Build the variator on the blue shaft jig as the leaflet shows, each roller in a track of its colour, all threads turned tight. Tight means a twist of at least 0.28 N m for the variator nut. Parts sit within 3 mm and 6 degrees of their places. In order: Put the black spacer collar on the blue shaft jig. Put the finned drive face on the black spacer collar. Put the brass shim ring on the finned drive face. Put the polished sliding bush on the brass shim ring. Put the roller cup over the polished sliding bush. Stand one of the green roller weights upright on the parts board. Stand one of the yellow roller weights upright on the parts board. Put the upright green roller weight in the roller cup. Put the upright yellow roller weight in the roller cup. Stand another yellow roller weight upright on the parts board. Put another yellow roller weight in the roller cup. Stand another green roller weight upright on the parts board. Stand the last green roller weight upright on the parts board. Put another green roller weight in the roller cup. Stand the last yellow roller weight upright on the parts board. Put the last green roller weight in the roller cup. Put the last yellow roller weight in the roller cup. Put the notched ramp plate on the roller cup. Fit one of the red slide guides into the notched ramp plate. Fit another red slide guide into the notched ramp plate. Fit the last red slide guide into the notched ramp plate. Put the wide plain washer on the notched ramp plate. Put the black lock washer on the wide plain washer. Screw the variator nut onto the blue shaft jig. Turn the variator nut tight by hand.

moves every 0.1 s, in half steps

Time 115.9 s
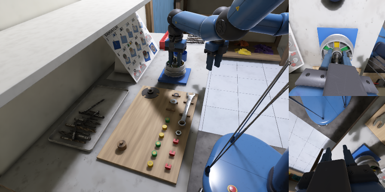C539 R573614444500600500412500453040e652562432 L531617463500600500587500451033e562545391

L501530498
hold
R498502503 L499514497
L501502498
L501498498
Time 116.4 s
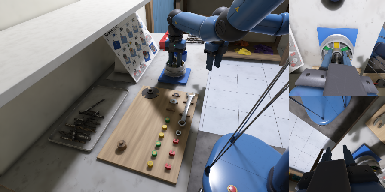C539 R573615444500600500412500453040e652562432 L531617463500600500587500451033e563546391

hold
hold
L500500500500500500510
L500500500500500500507
hold
